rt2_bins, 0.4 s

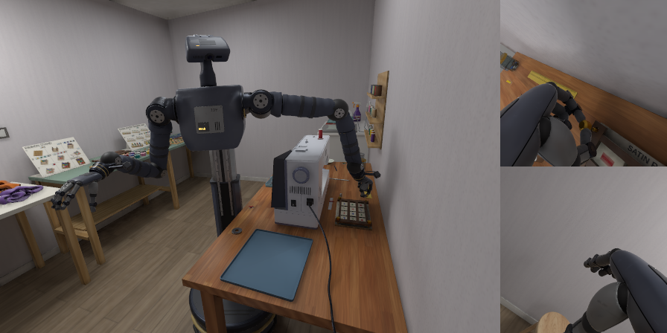R 449 -410 304, 52 -11 -85, 83 -17 53, 96, tips 15 -12 123, 21 106 124, 4 106 125, -13 107 122, -28 104 102. L -43 756 57, 0 0 -100, 66 -75 0, 4, tips 19 -33 107, 18 -58 108, 7 -45 63, -10 -43 56, -22 -42 51. Base. Camera 1161 228 644, -95 -6 -30, -4 100 -7

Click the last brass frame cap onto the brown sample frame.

0 128 128 128 128 128 128 0 128 128 128 128 128 128 128 128 128 128 128 128 128 128 128 126 129 115 126 131 128 255 128 128 128 128 128 128 128 128 128 128 128 128 128 128 128 128 128 128
